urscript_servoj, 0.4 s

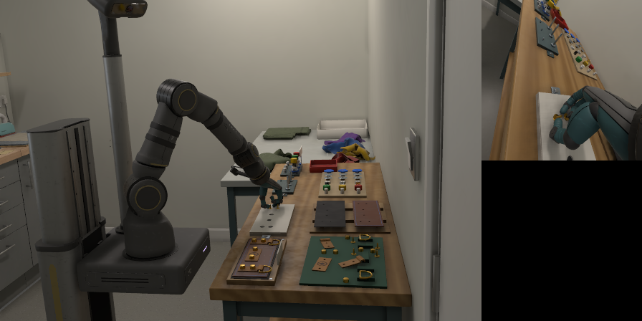R joints -29 18 24 120 -44 13 44, 339 345 12, -4 -3 -100, 70 71 -5, 5, tips 15 27 90, 15 52 91, 6 37 61. Torso joints 524. Base. Camera 585 -1309 546, -19 96 -22, 98 19 -6
servoj([-0.5003, 0.3103, 0.4105, 2.0916, -0.7668, 0.2243, 0.7697])
rq_move(240)
set_thumb([0.015, 0.027, 0.090])
set_index([0.015, 0.052, 0.091])
set_middle([0.006, 0.037, 0.061])
set_torso([0.524])
set_base([0.000, 0.000, 0.0000])

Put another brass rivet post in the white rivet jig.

servoj([-0.1035, 0.2471, 0.7161, 2.0756, -0.4293, 0.3017, 0.3094])
rq_move(241)
set_middle([0.006, 0.037, 0.062])
set_base([0.000, 0.000, -0.0001])
